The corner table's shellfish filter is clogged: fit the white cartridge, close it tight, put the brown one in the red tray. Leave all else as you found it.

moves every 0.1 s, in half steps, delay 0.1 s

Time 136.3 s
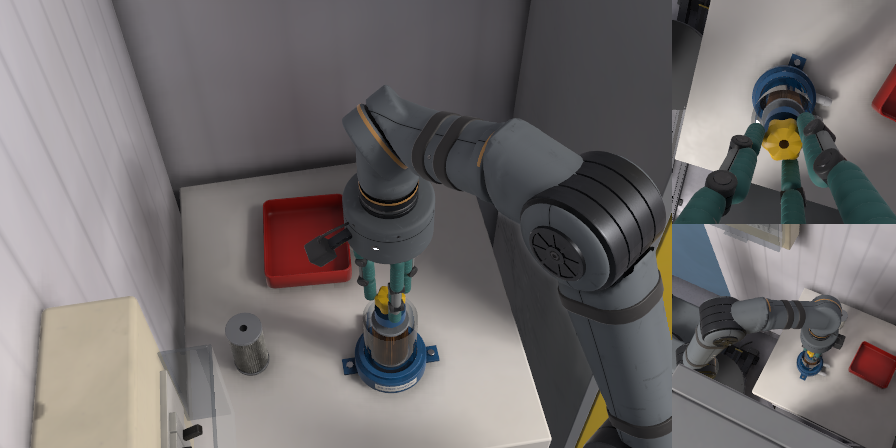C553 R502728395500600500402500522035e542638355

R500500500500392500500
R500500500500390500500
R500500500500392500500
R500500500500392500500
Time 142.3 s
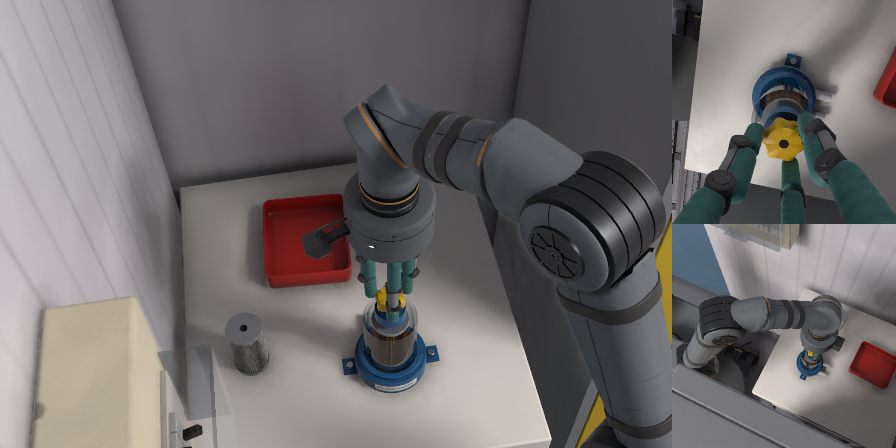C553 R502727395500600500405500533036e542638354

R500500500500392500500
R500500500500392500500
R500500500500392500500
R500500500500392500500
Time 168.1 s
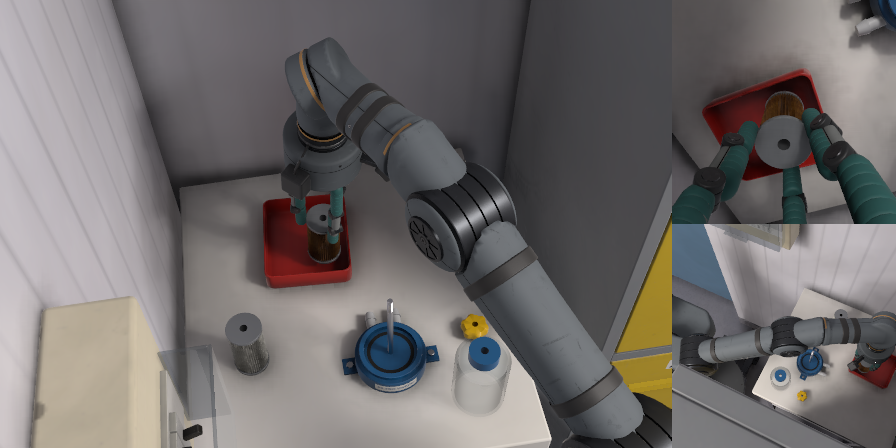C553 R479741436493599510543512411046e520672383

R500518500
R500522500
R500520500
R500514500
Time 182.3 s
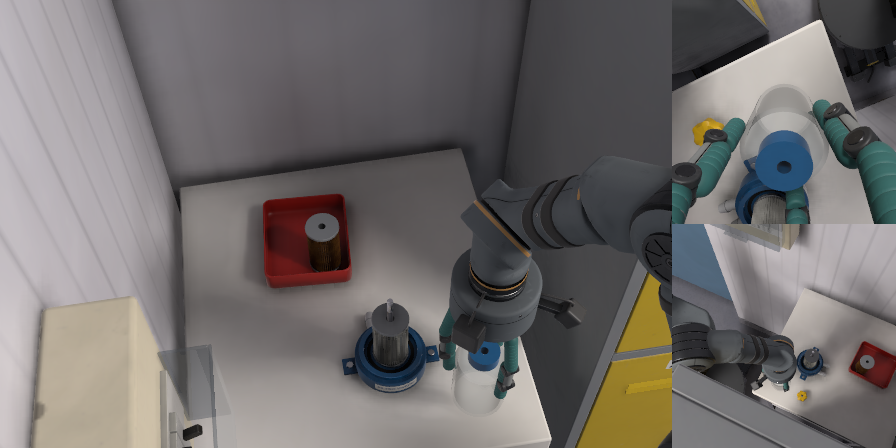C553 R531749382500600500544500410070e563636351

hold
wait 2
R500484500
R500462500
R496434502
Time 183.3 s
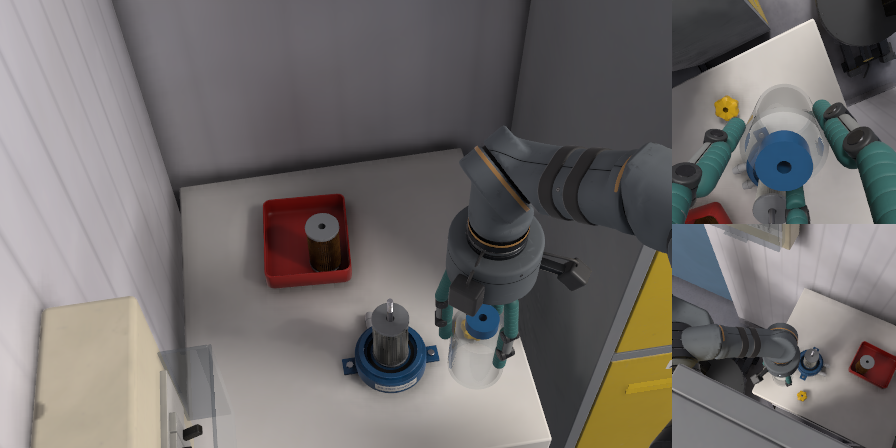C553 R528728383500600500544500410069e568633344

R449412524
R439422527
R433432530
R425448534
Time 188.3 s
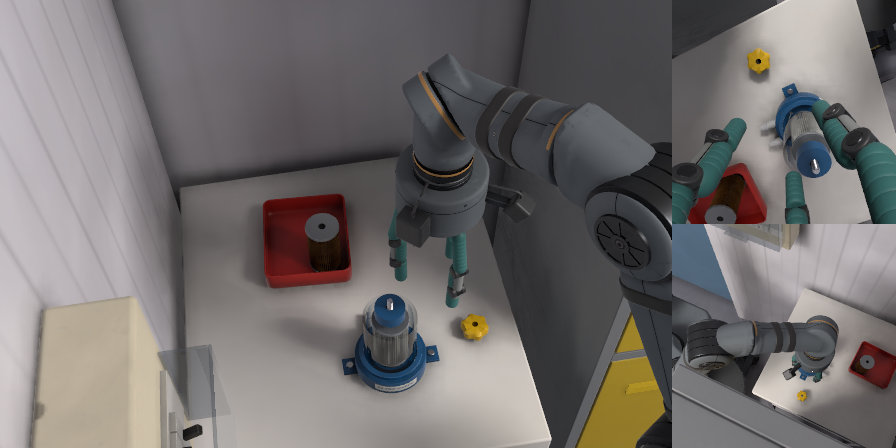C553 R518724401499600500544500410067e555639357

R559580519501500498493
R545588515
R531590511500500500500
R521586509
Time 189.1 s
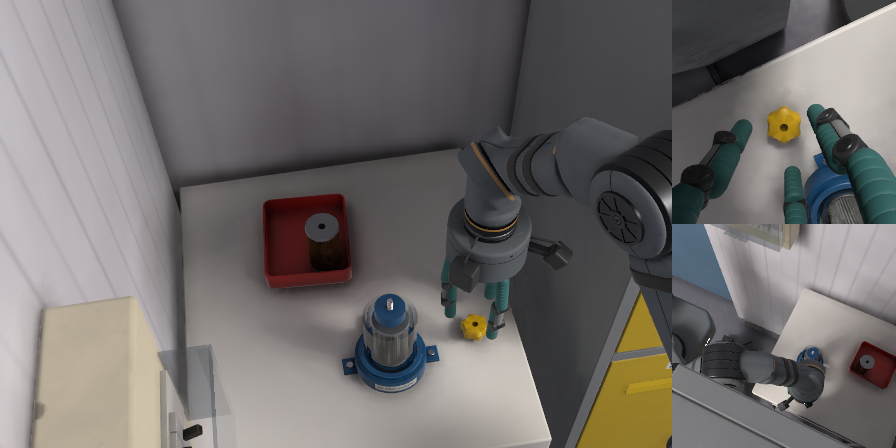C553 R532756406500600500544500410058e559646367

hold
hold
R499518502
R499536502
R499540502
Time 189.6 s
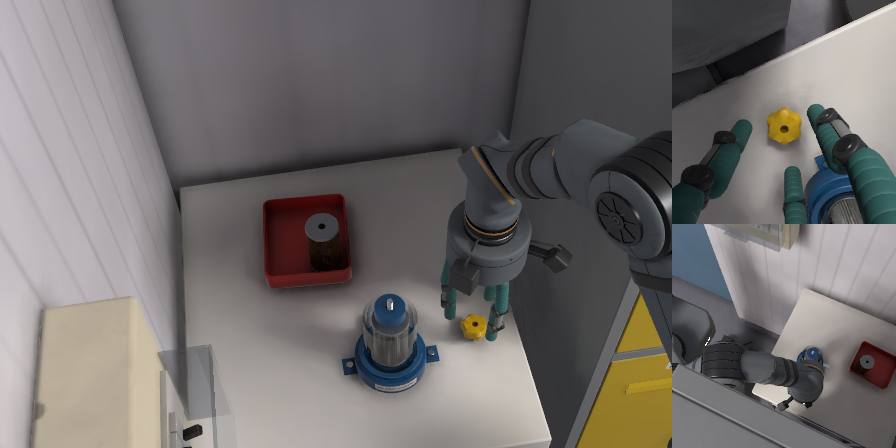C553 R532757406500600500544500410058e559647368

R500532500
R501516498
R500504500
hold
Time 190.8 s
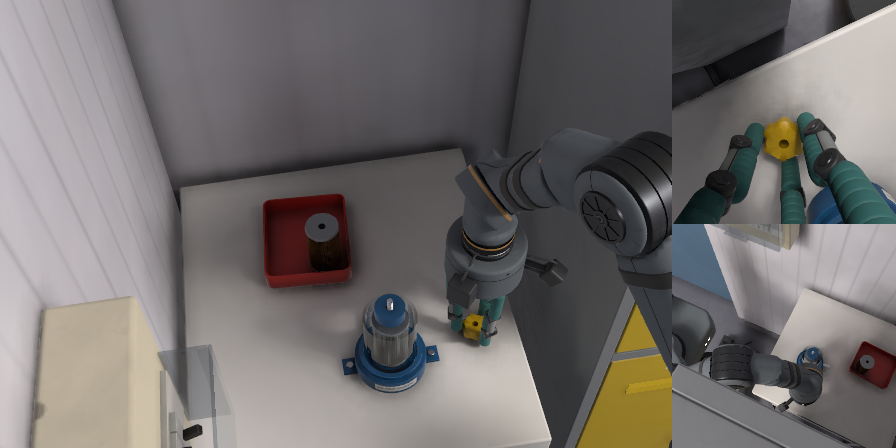C553 R532764406500600500544500410035e557650371

hold
hold
hold
hold
R500488500500496500500
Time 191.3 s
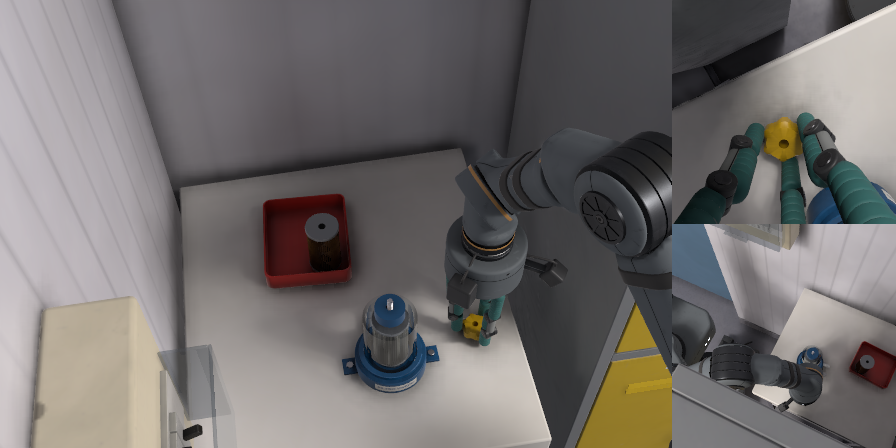C553 R532764406500600500544500410035e557650371

R498472499500490500500
R494448498500480500500
R488430497500470500500
R481420492500466500500
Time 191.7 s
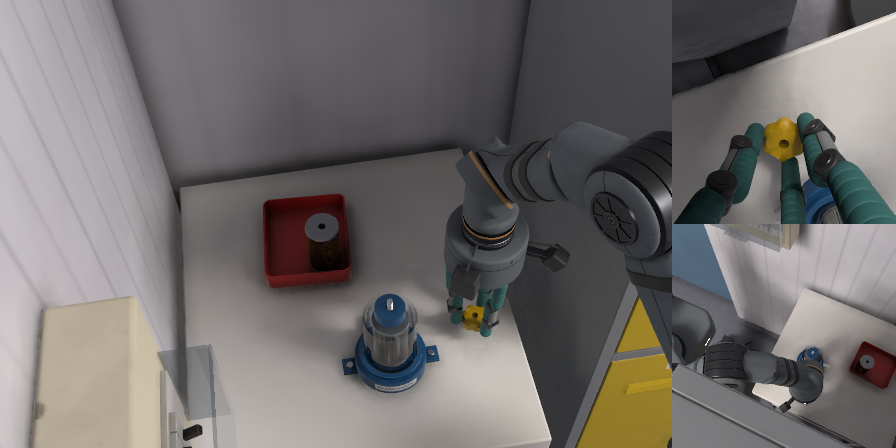C553 R531756406500600500554501416035e559647368

R473418490498464499500
R465418487498464499500
R461420486498464499500
R457424486499464497500
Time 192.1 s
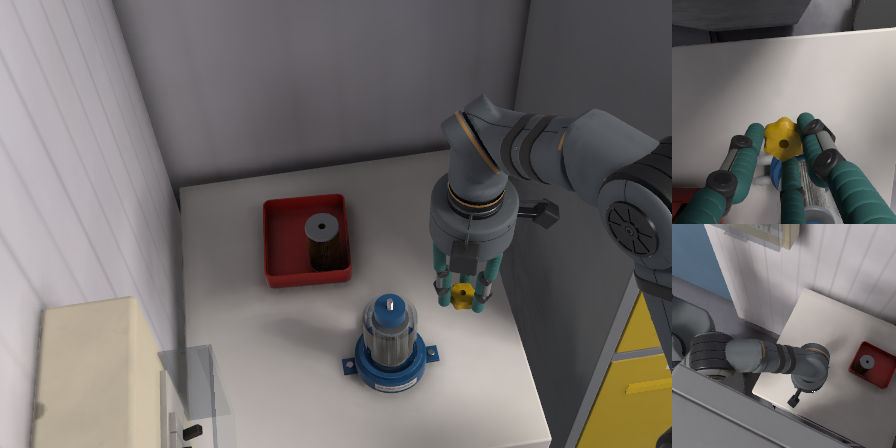C553 R525738403499600500574501433035e559641361

R453426484501464498500
R450428482500464500500
R447430482498464499500
R447432482498464499500
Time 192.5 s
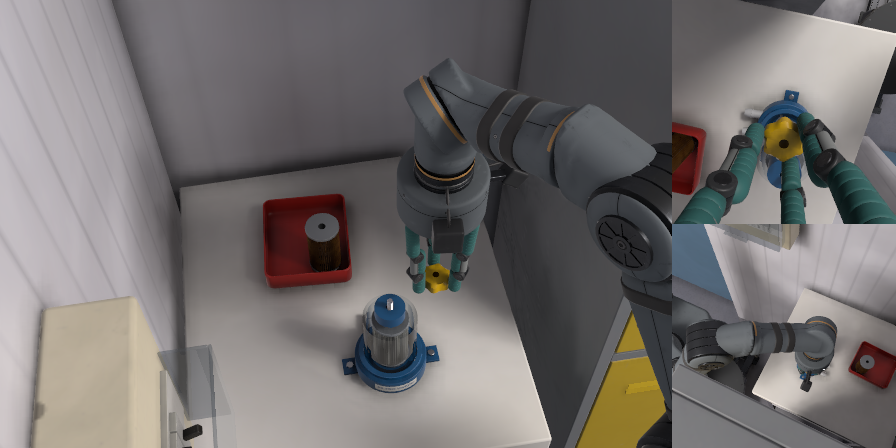C553 R515722399500600500589501455035e556639357

R445438481500464500500
R450450482500464500500
R458464484500466500500
R474488492498476499500
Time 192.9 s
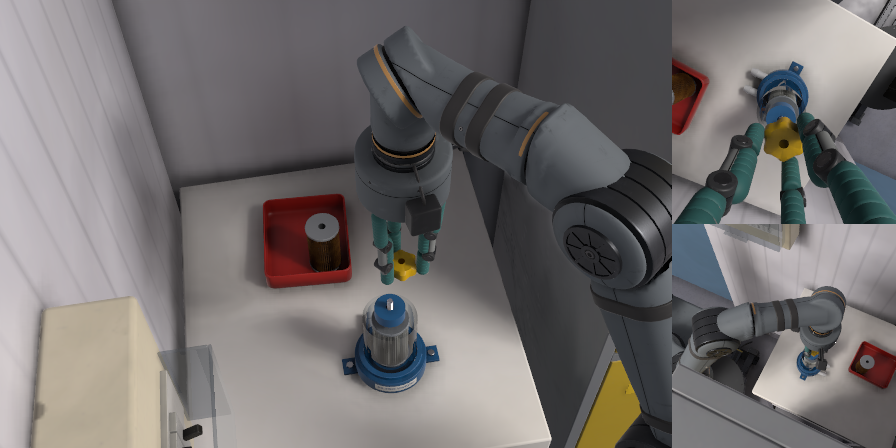C553 R504709395499600500598501480035e548639355

R489506498498488499500
R497508501500496500500
hold
hold
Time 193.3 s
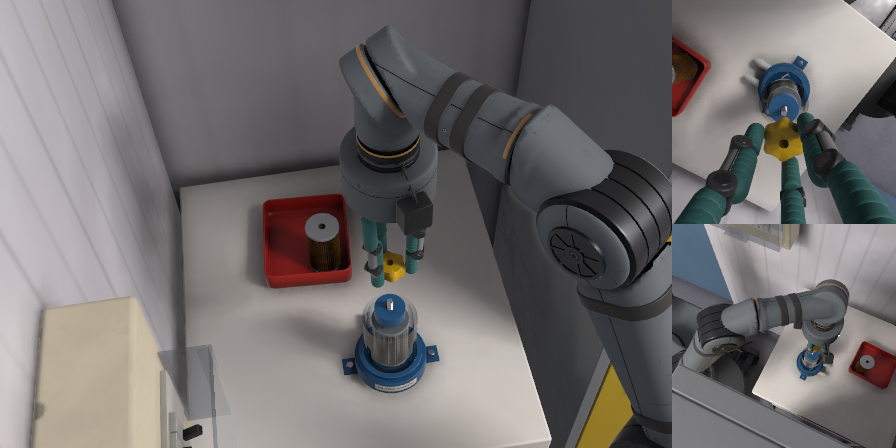C553 R502709395500600500599500489035e545639356

hold
R500516500
R500532500
R500548500
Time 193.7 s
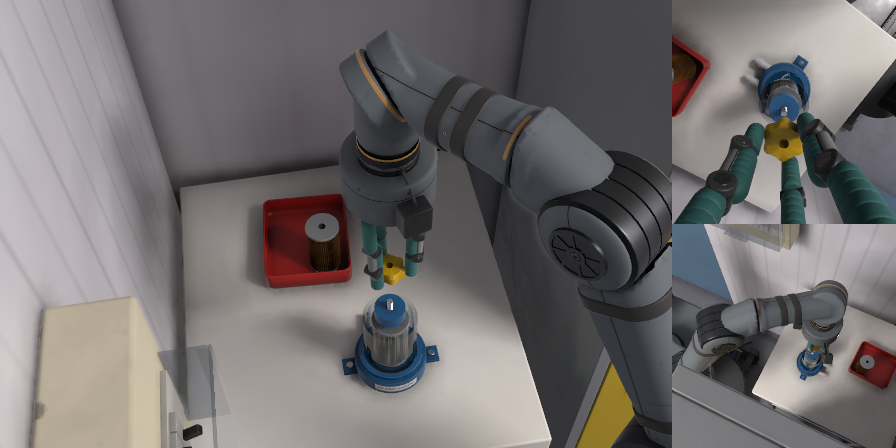C553 R502712395500600500599500489035e546639356

R500558500
R500552500
R500536500
R500522500
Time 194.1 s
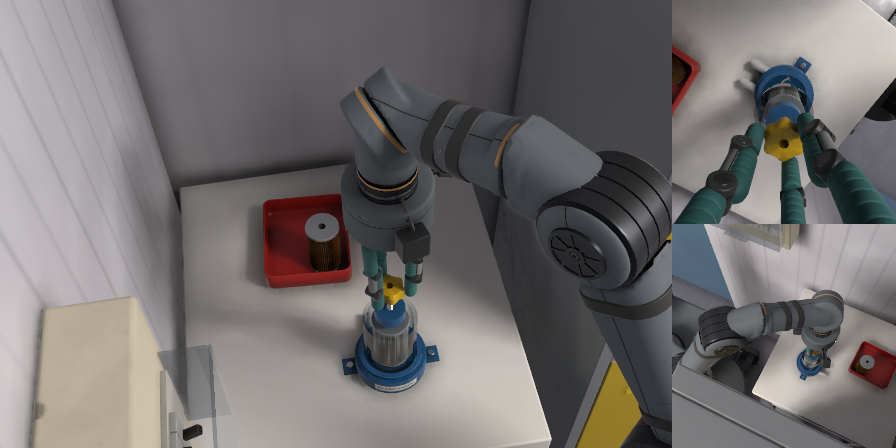C553 R501723395500600500599500489035e546641357

R500514500
hold
hold
hold
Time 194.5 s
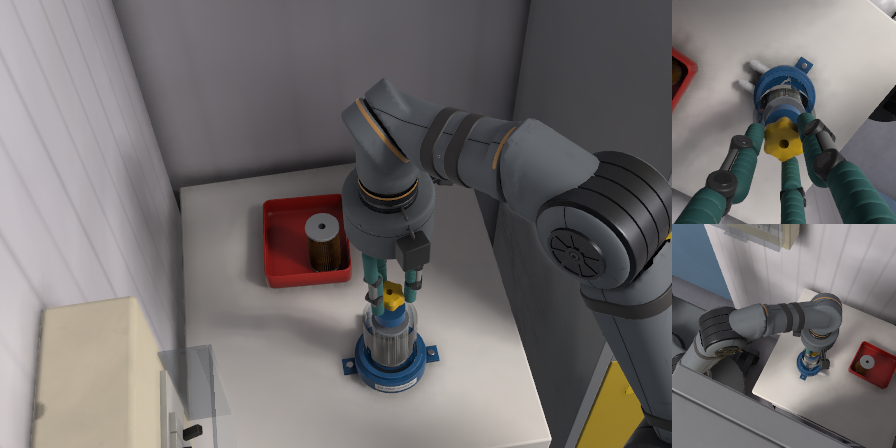C553 R501725395500600500599500489035e546641357

R500506500
R500512500500506500500
R500510500500542500500
R500504500500582500500e503504502
R500502500500602500500
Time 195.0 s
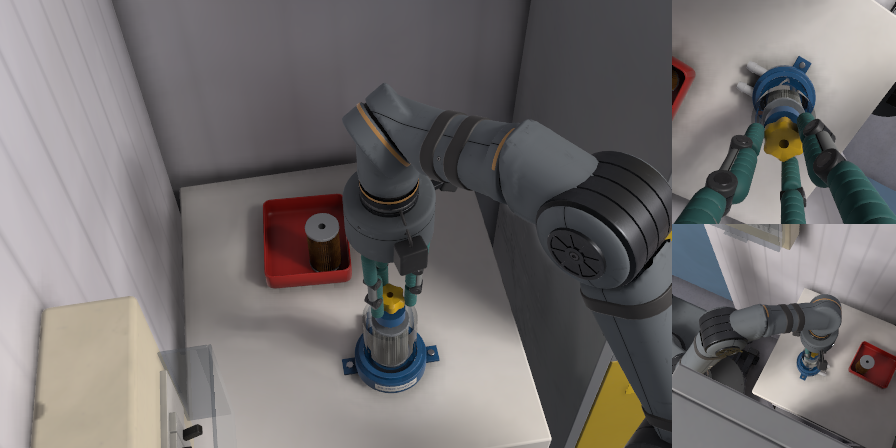C553 R502727395500600500597500476035e546641357

R500502500500604500500
R500502500500604500500
R500502500500604500500
R500502500500606500500
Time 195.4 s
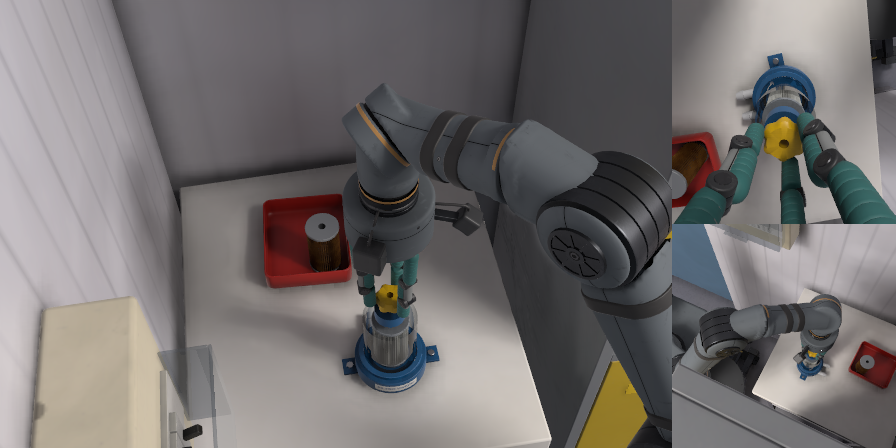C553 R502727395500600500553500415035e546641357

R500502500500606500500
R500502500500604500500
R500502500500604500500
R500502500500604500500
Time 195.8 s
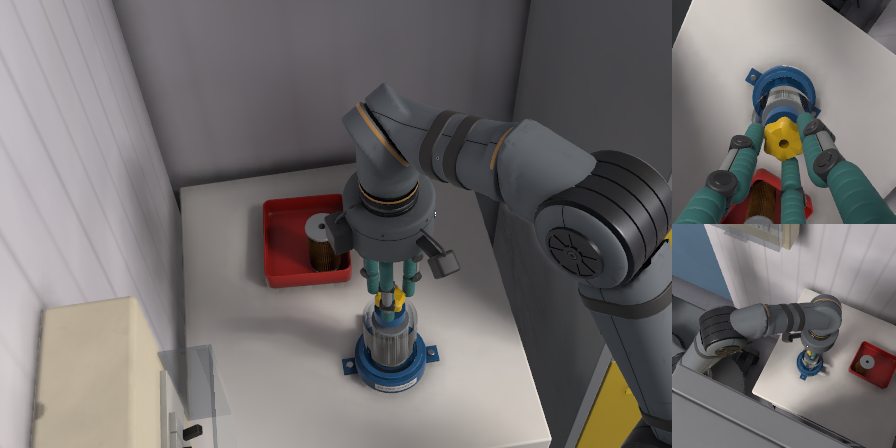C553 R502727395500600500477500403035e545641357

R500502500500604500500
R500502500500604500500
R500502500500604500500e503502499
R500502500500604500500
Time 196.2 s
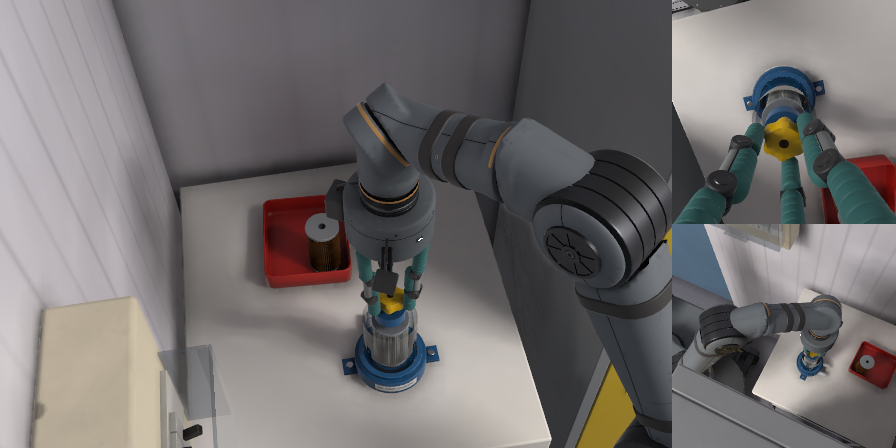C553 R502727395500600500415500447035e545640357

R500502500500604500500
R500502500500604500500
R500502500500604500500
R500502500500604500500
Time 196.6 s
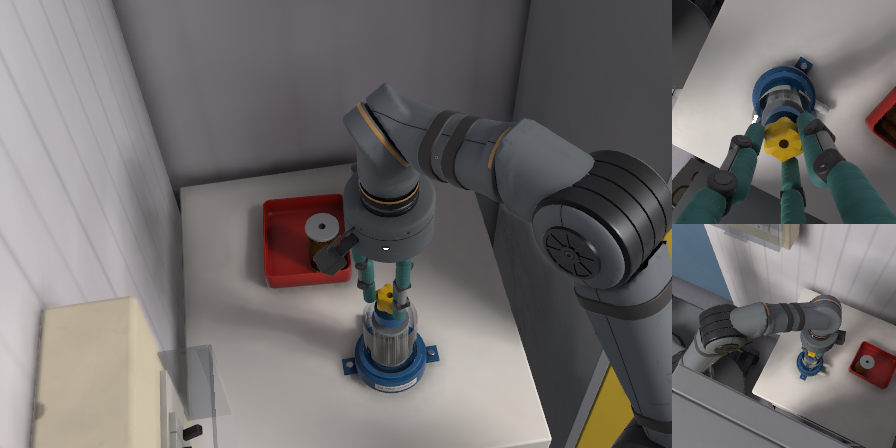C553 R502727395500600500402500522035e545640357

R500502500500604500500
R500502500500604500500
R500500500500606500500
R500500500500604500500e500500500
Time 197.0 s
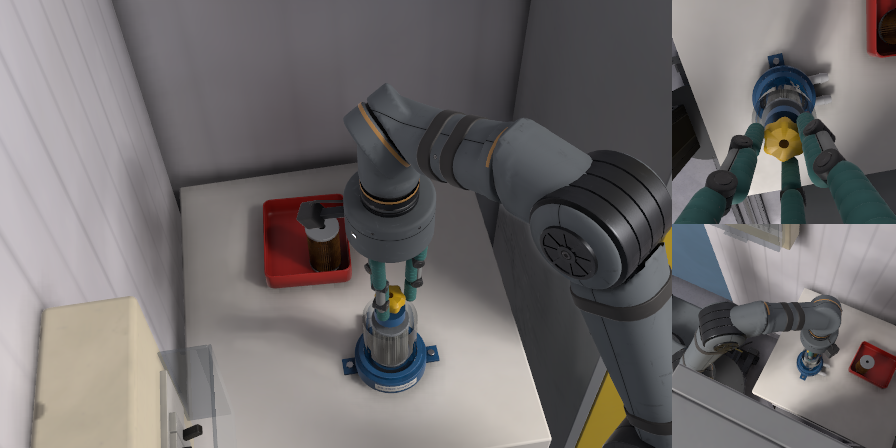C553 R502727395500600500446500584035e544639356

R500500500500604500500
R500500500500604500500
R500500500500606500500
R500500500500604500500
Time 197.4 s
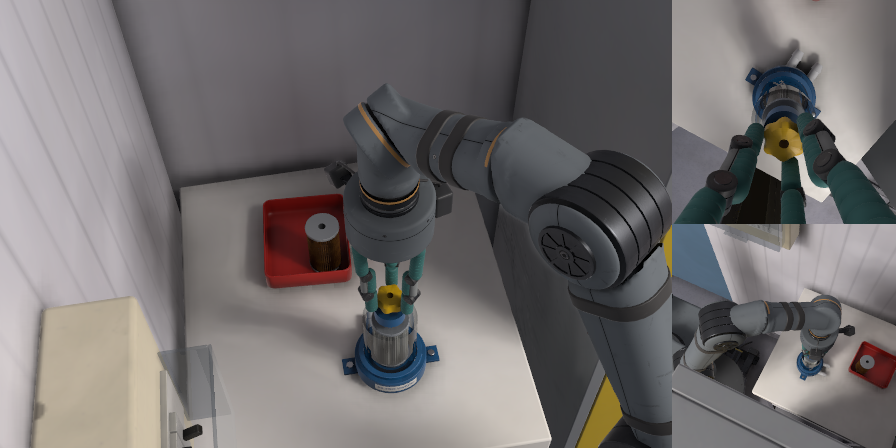C553 R502727395500600500521500598035e543639356

R500500500500596500500
R500500500500560500500
R500500500500522500500
hold
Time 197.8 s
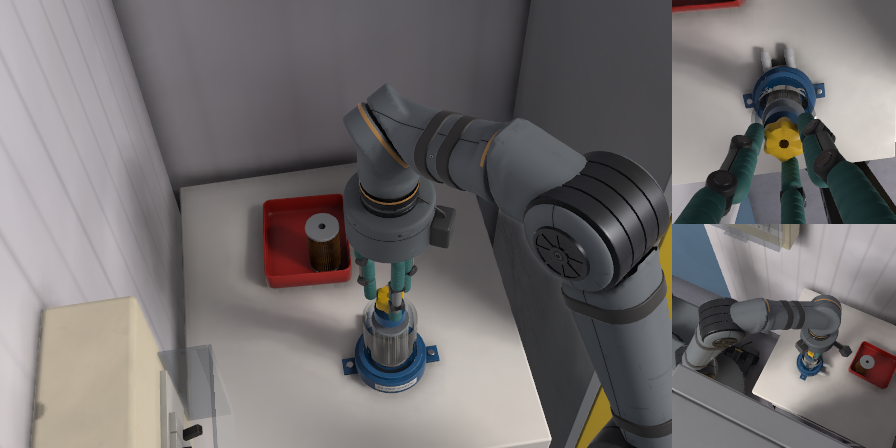C553 R502727395500600500576500565035e542638355

hold
R500500500500500500511
hold
hold
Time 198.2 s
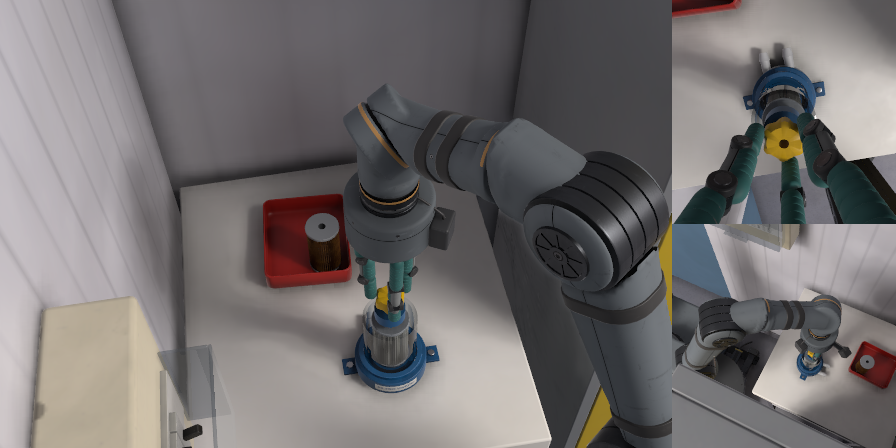C553 R502727395500600500577500564035e542638355

hold
R500500500500492500500
R500500500500454500500
R500500500500414500500
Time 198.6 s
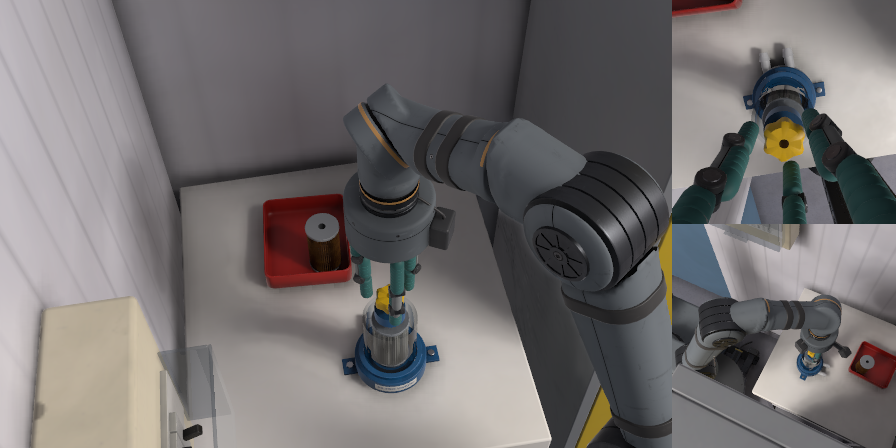C553 R502727395500600500576500565046e542638355

R500500500500394500500
R500500500500390500500
R500500500500388500500
R500500500500390500500
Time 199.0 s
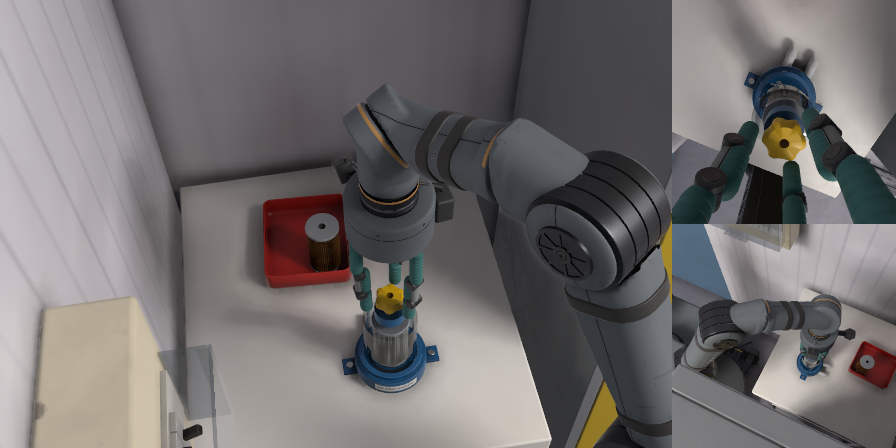C553 R502727395500600500514500599046e543639355

R500500500500390500500
R500500500500390500500
R500500500500390500500
R500500500500390500500
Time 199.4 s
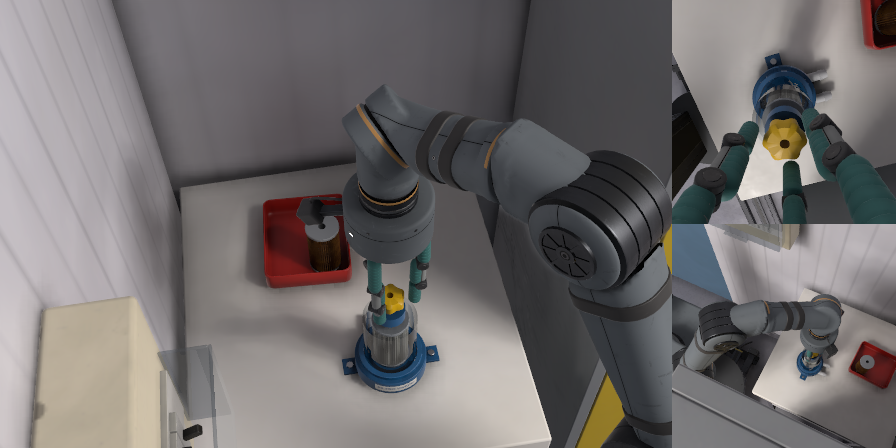C553 R502727395500600500436500577046e544639356

R500500500500390500500
R500500500500390500500
R500500500500390500500
R500500500498390499500
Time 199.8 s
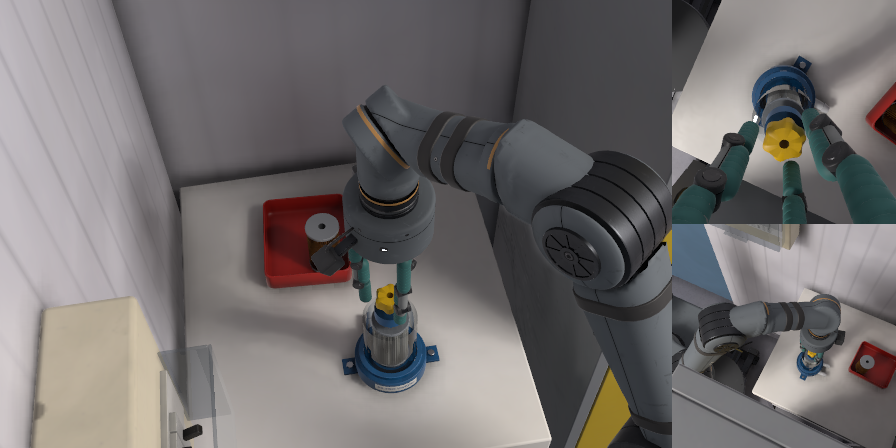C553 R502727395500600501400500505046e545640356

R500500500498390499500
R499500502500390500500
R500500500500390500500
R500500500500390500500
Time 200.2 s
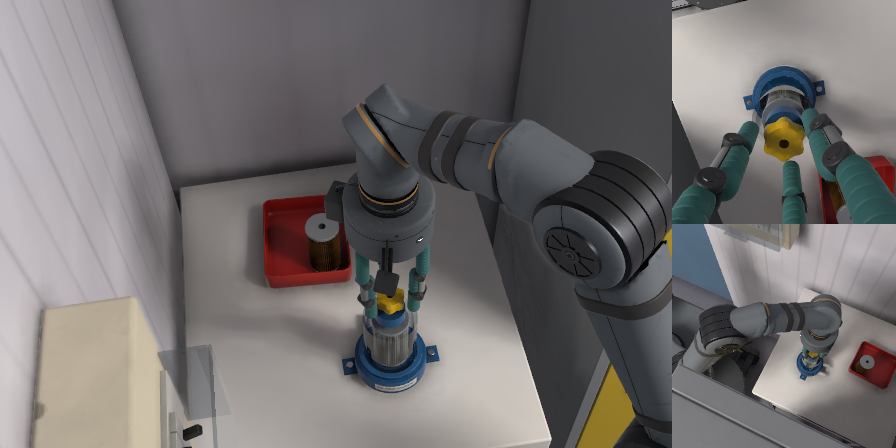C553 R502727395500600500429500430046e545640357

R500500500500390500500
R500500500500390500500
R500500500500390500500
R500500500500390500500
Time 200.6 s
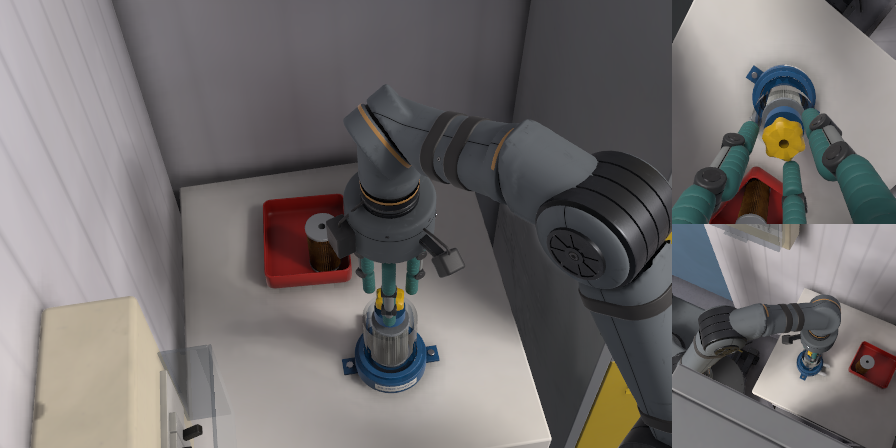C553 R502727395500600500503500400046e546641357

R500500500500392500500
R500500500501390498500
R500500500501390498500
R500500500500398500460
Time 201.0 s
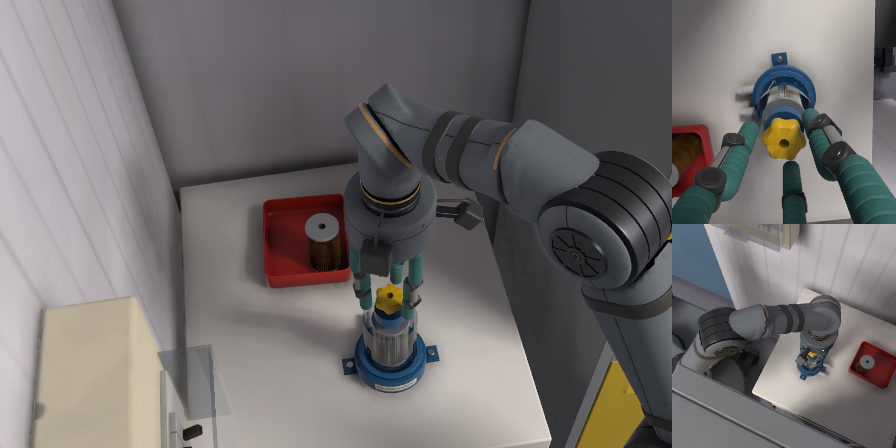C553 R502727395500600500576500435046e546641357

R500500500500440500460
R500500500500484500460
R500500500500504500462
R500500500500514500500
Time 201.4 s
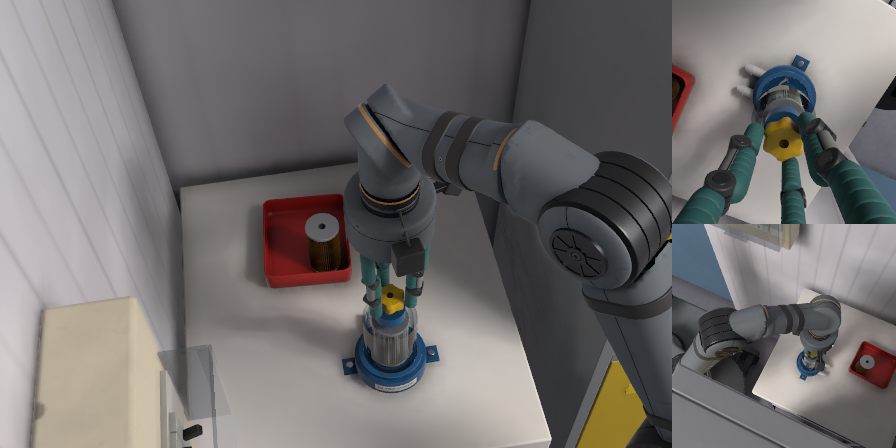C553 R502727395500600500597500476036e546641357

R500500500500550500500
R500500500500590500500e501504503
R500500500500608500500
R500500500500610500500
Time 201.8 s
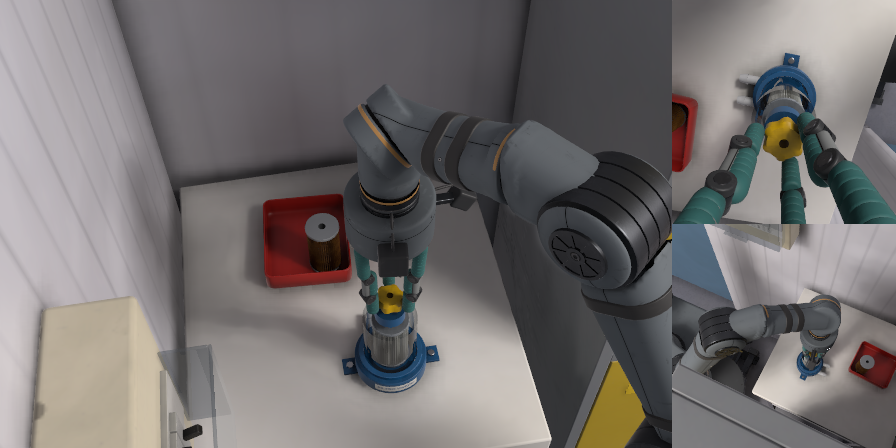C553 R502727395500600500582500443035e546642357

R500500500500610500500
R500500500500610500500
R500500500500608500500
R500500500500610500500
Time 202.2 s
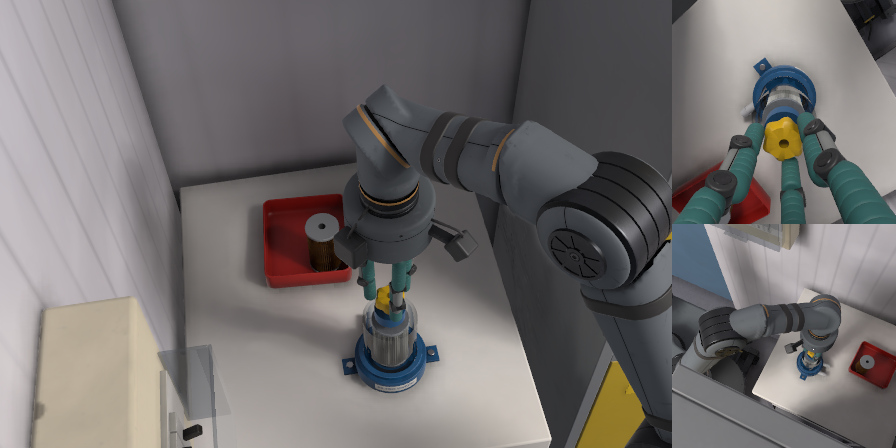C553 R502727395500600500514500401035e546641357

R500500500499610502500
R500500500499610502500
R500500500500610500500
R500500500500610500500
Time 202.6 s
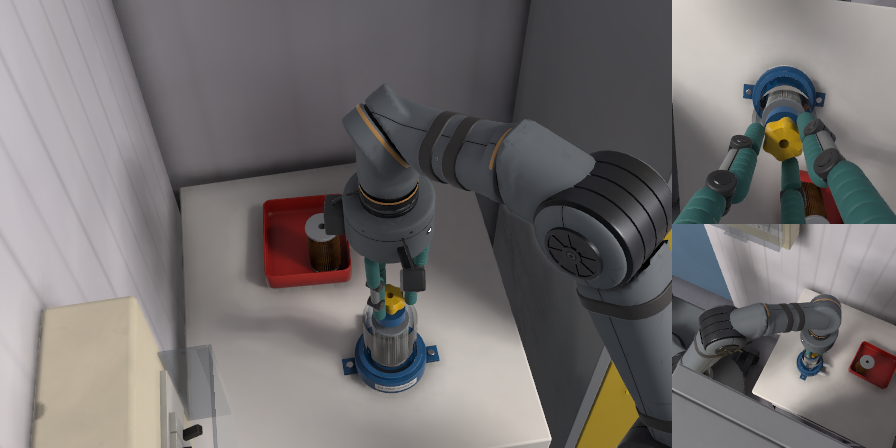C553 R502727395500600500437500422035e545641357

R500500500500610500500e503502502
R500500500502610501500
R500500500502610501500
R500500500500610500500
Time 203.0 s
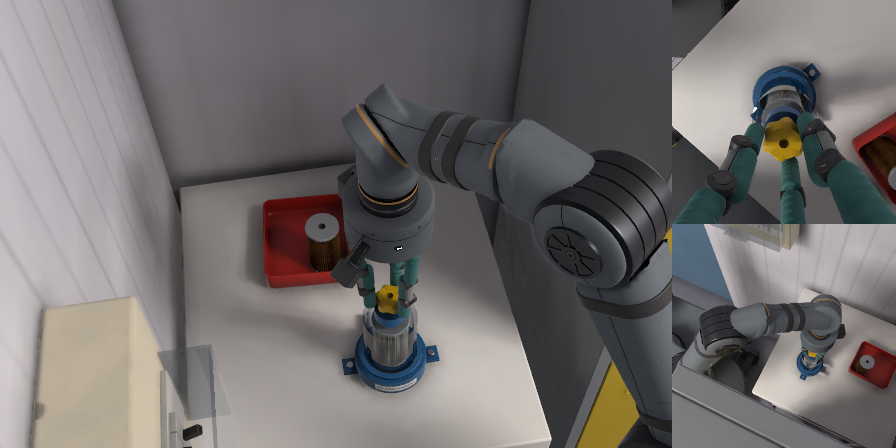C553 R502727395500600500400500493035e545641357

R500500500500610500500
R500500500502610501500
R500500500502610501500
R500500500500610500500
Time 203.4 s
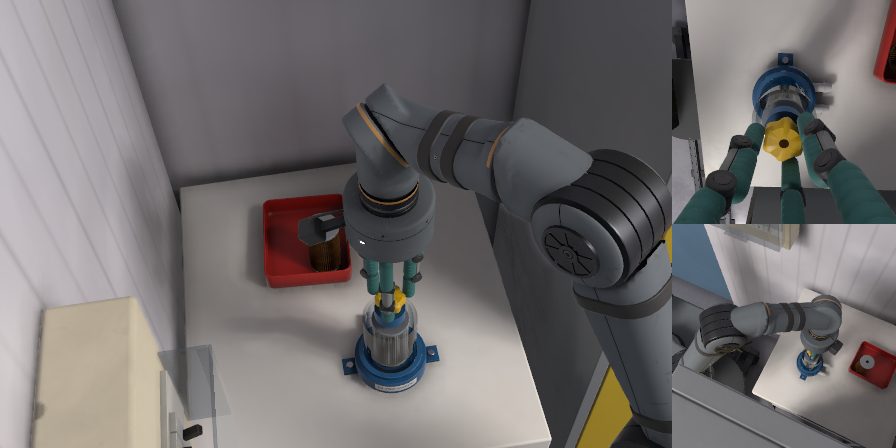C553 R502727395500600500427500569035e544640356

R500500500500610500500
R500500500500610500500
R500500500500610500500
R500500500500610500500
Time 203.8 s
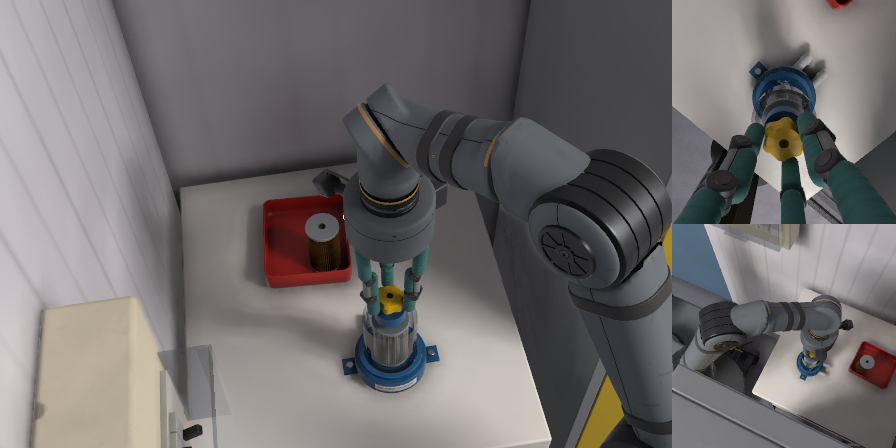C553 R502727395500600500501500600035e544639356

R500500500500610500500
R500500500500602500500e500500500
R500500500500564500500
hold
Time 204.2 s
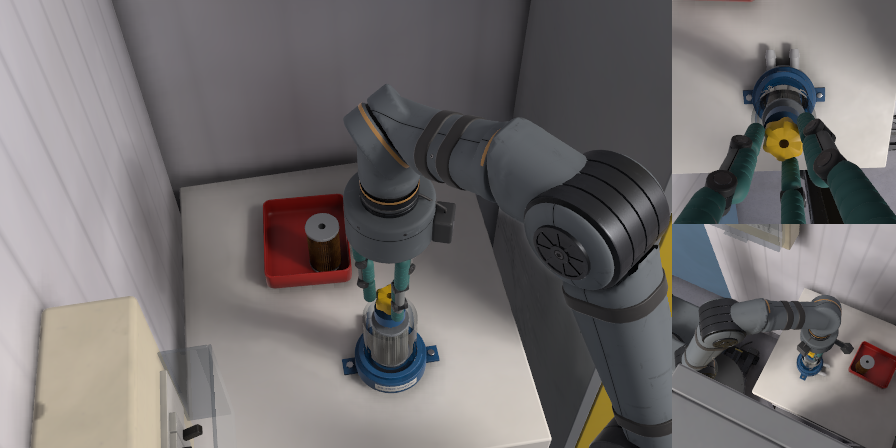C553 R502727395500600500573500569035e543638355

hold
hold
R500500500500500500510
hold
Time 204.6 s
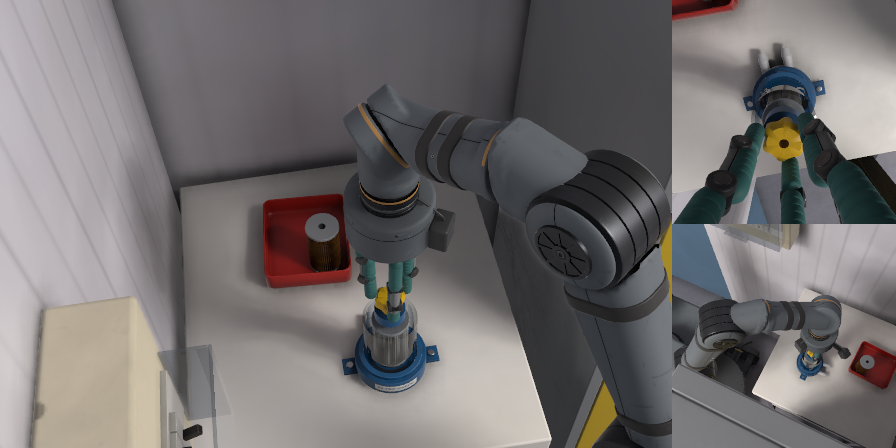C553 R502727395500600500579500561035e543639355

hold
hold
hold
hold
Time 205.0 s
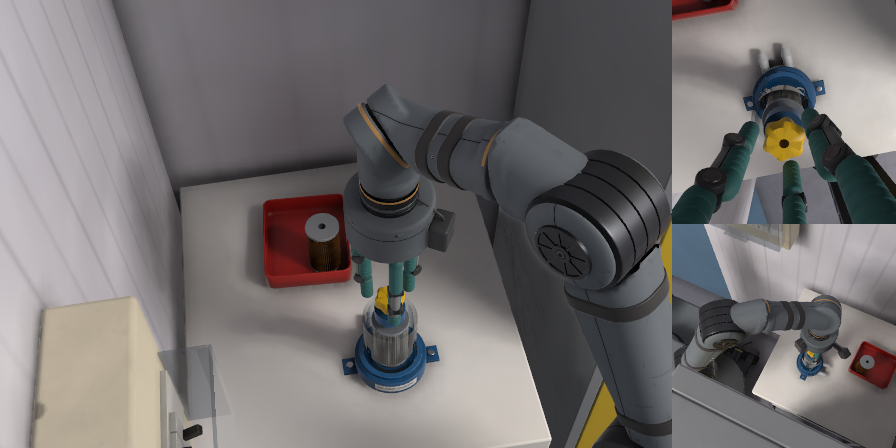C553 R502727395500600500579500561045e543639355

R500500500500476500500
R500500500500432500500
R500500500500400500500
R500500500500390500500
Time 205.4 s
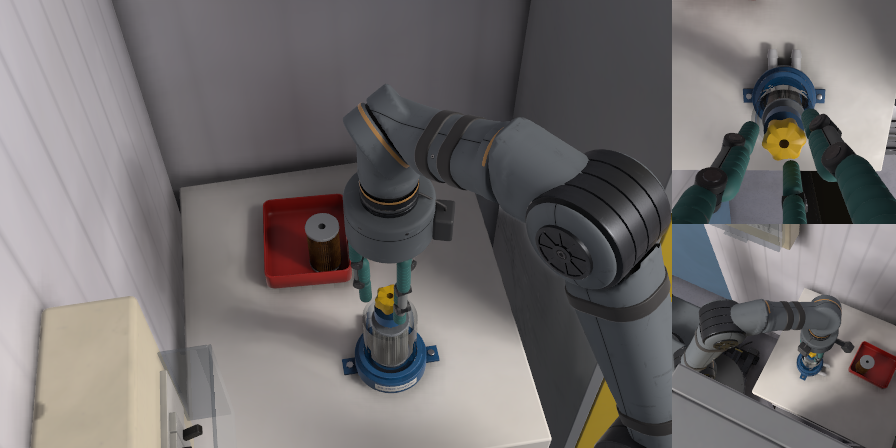C553 R502727395500600500555500583045e543639355

R500500500500388500500
R500498500500390500500
R500498500500390500500
R500500500500390500500
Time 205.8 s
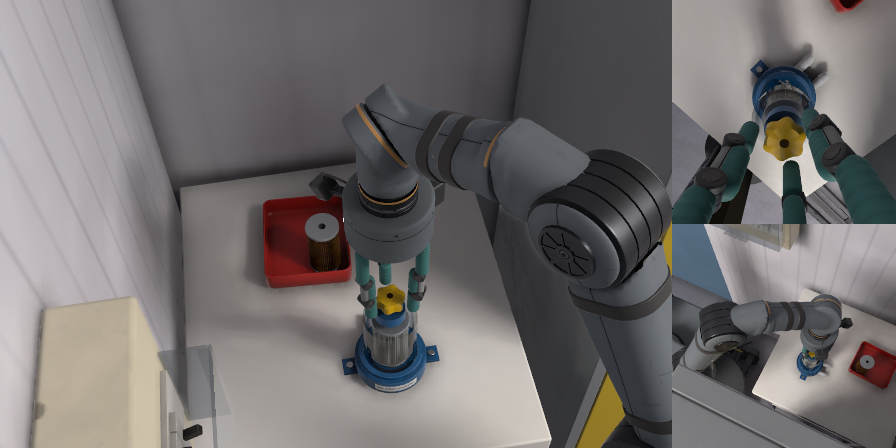C553 R502727395500600500475500597045e544639356

R500502500500388500500
R500500500500388500500
R500500500500388500500
R500500500500390500500
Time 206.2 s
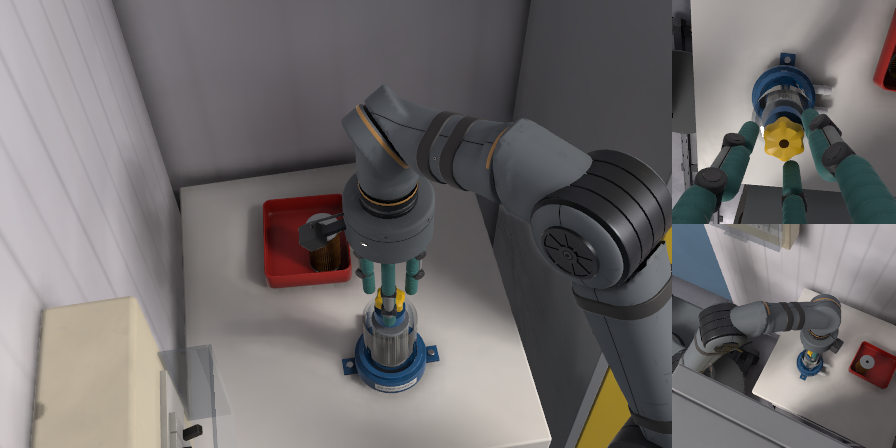C553 R502727395500600500411500546045e544640356

R500500500500390500500
R500500500498390499500
R500500500498390499500
R499500502500388500500
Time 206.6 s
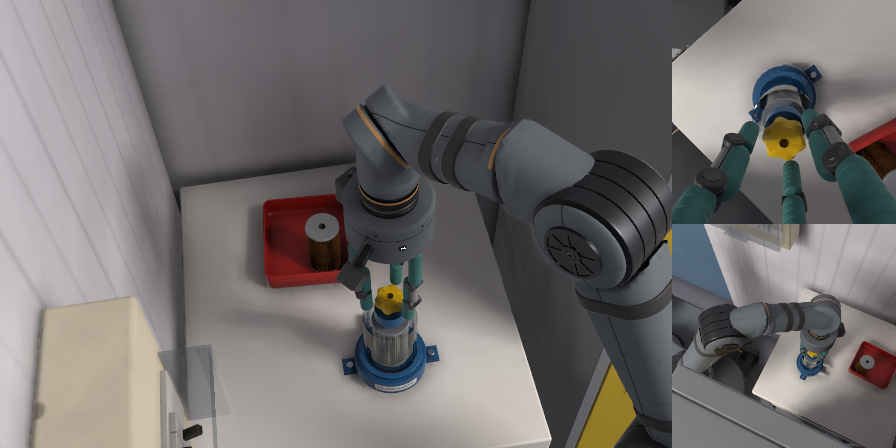C553 R502727395500600500406500466045e545640357

R499500502500388500500
R500500500500390500500
R500500500500390500500
R500500500498388499500
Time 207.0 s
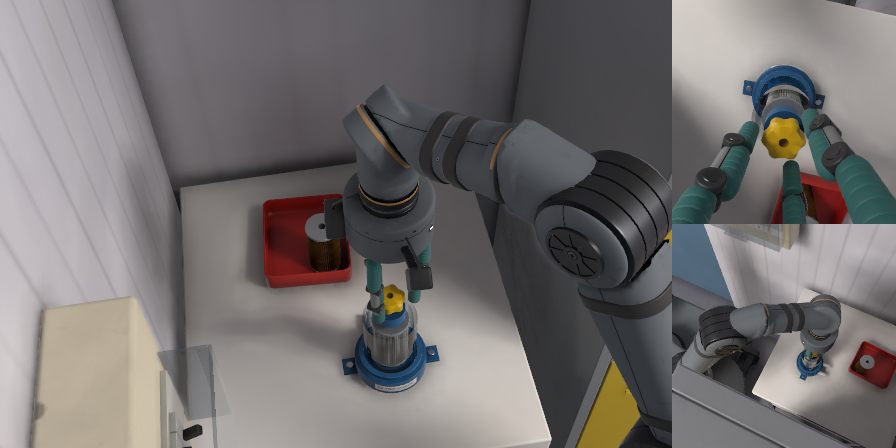C553 R501727395500600501462500408045e545641357

R500500500498390499500
R500500500500390500500
R500500500500388500500
R500500500500388500500
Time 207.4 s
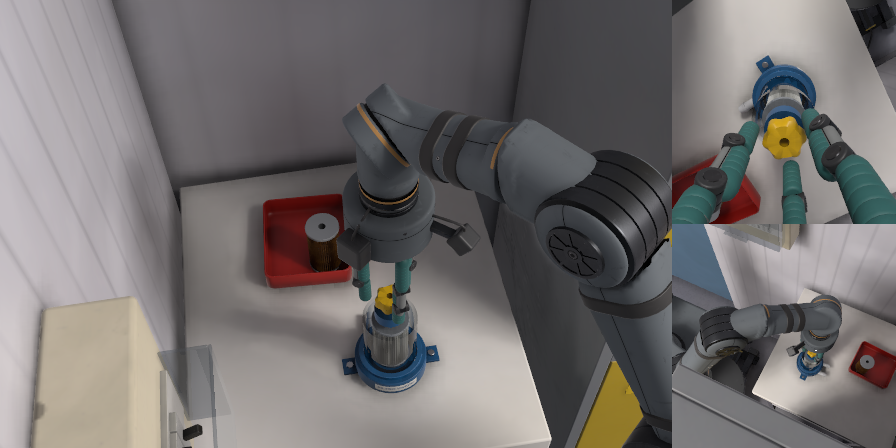C553 R501727395500600500543500410045e545641357

R500500500500390500500
R500500500500390500500
R500500500500416500460
R500500500500462500460
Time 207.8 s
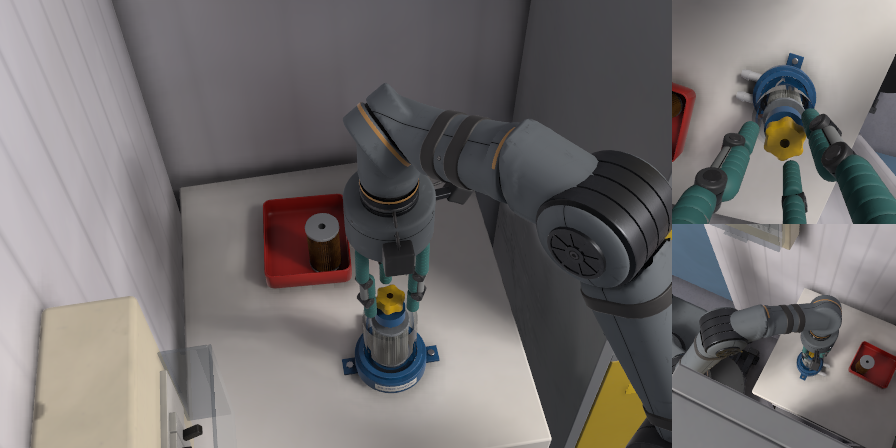C553 R501727395500600500595500469045e546641357

R500500500500496500460
R500500500500506500460
R500500500501530498500
R500500500501572498500
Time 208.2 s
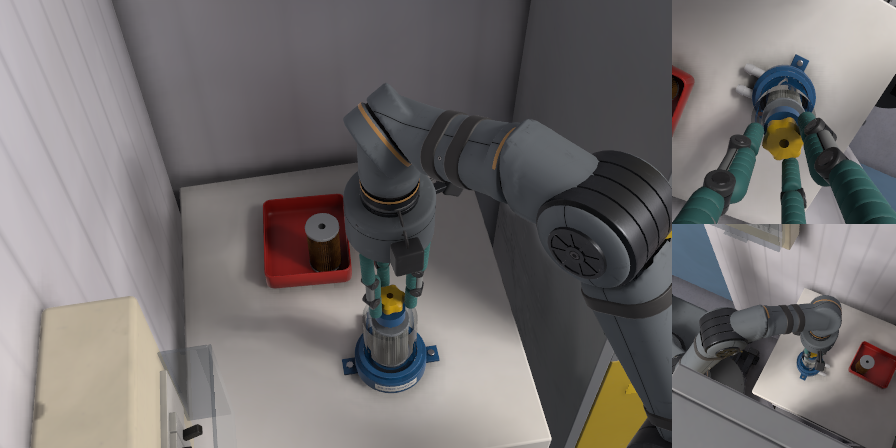C553 R502727395500600500596500473037e546642358

R500500500500602500500e504504501
R500500500500610500500
R500500500500608500500
R500500500500610500500
